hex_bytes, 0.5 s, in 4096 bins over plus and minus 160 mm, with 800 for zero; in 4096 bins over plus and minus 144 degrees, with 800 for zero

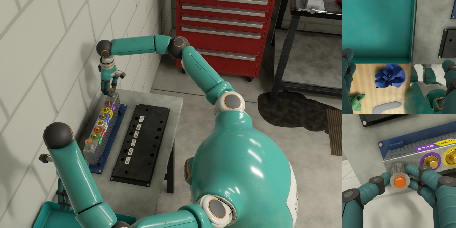R -276 1172 1203, -1 100 0, -38 -1 -92, 19, tips 0 -19 146, 12 17 147, -12 17 147. L -292 970 589, 0 100 0, 24 0 97, 126, tips 0 75 145, 12 -74 147, -12 -74 147. Base. Camera 1305, 0 74 67, 100 1 0

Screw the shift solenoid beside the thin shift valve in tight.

81680680580B7FCB81F8980081A7F28007E57E98007E47F2800800800800800800000800800800800800800800800800800800800
